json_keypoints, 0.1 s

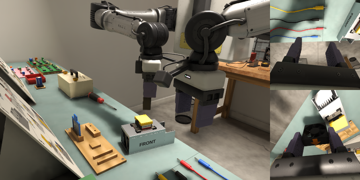R 424 67 159, 0 0 -100, 62 78 0, 59. L 487 283 181, -1 0 -100, -23 -97 0, 60. Camera 826 508 368, -58 -74 -34, -80 60 3
{"right": {"points": [424.0, 67.0, 278.8, 399.6, 36.5, 158.6, 449.0, 98.4, 159.0]}, "left": {"points": [487.3, 283.2, 300.8, 477.5, 244.6, 180.8, 495.8, 322.1, 180.8]}}

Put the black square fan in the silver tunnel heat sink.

{"right": {"points": [415.6, 90.8, 279.8, 397.8, 58.8, 159.6, 433.9, 123.8, 160.0]}, "left": {"points": [486.7, 283.4, 301.1, 476.8, 244.6, 181.2, 495.1, 322.1, 181.0]}}
